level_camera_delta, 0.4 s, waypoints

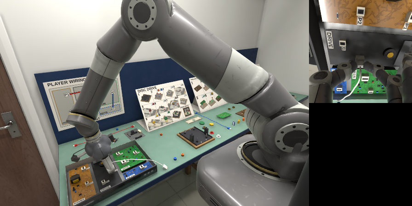R -224 501 525, 14 98 17, -56 -6 83, 11, tips 0 -19 174, 30 102 174, 0 16 177, -30 95 176. Base. Camera 1380, -2 37 93, 100 5 0

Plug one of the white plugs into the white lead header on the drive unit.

R500510500500500500489t500519492i500505496m500472487r500500500 B500500500
